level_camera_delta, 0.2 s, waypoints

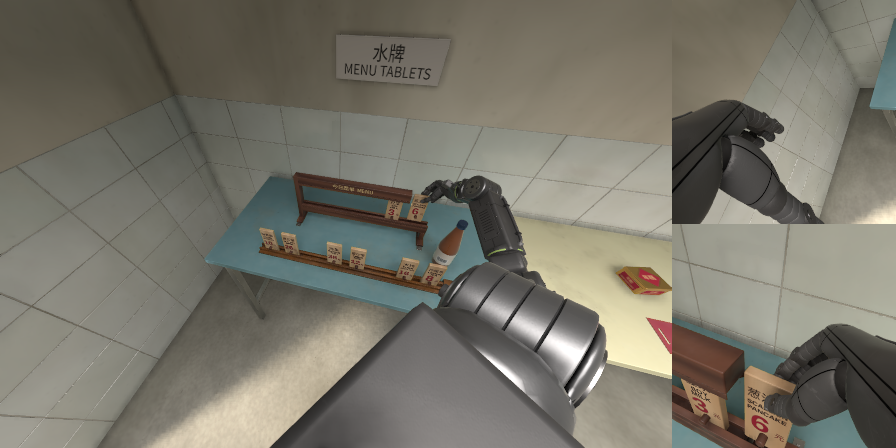R 307 514 601, -53 83 16, 20 -6 98, 6, tips 13 29 105, 18 48 106, 4 48 105, -11 46 103, -23 44 92. L -434 127 64, 0 100 0, 62 0 -78, 81, tips 13 10 103, 18 -89 104, 3 -90 105, -11 -90 102, -24 -88 86. Base. Head -39 47. Camera 718, 0 73 68, 100 0 0

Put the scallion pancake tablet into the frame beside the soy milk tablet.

R498504498502499500494t499513496i500493497m500499499r500497499l500501500 L500500500500500500500 B500500500
